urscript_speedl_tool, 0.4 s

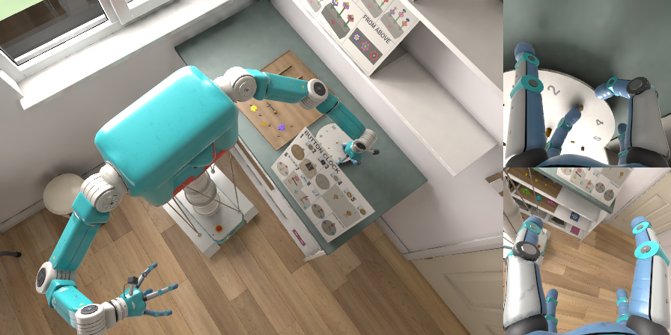R -260 1112 -17, 65 66 37, 34 18 -92, 126, tips 0 -73 123, 72 0 123, 0 72 123, -72 0 123. L 464 1499 556, -5 100 4, 58 6 -81, 29, tips 0 22 112, 81 0 120, 0 -20 111, -75 0 122. Base. Camera 2346, 1 95 32, 100 -1 0

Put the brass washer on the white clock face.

speedl(in_tool([0.000, 0.000, 0.000, 0.00, 0.00, 0.00]), a=5) # right
rq_move(0) # right
set_thumb([0.000, 0.000, 0.000]) # right
set_index([0.000, 0.000, 0.000]) # right
set_middle([0.000, 0.000, 0.000]) # right
set_ring([0.000, 0.000, 0.000]) # right
speedl(in_tool([-0.001, -0.002, -0.001, 0.00, 0.00, 0.00]), a=5) # left
rq_move(177) # left
set_thumb([0.000, 0.006, -0.003]) # left
set_index([0.017, 0.000, -0.012]) # left
set_middle([0.000, -0.008, 0.000]) # left
set_ring([-0.038, 0.000, -0.024]) # left
set_base([0.000, 0.000, 0.000])
